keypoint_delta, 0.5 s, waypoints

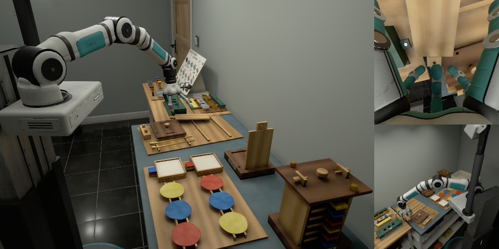R -77 569 1366, 9 98 -15, -75 -3 -66, 101, tips 0 -121 126, 111 -36 130, 20 28 147, 11 -16 109, -33 -11 146. Base. Camera 647, 0 44 90, 100 1 0

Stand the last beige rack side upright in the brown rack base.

R504541500499501501492497496t500498498i501500499m500500500r500500500l500501500 B500500500
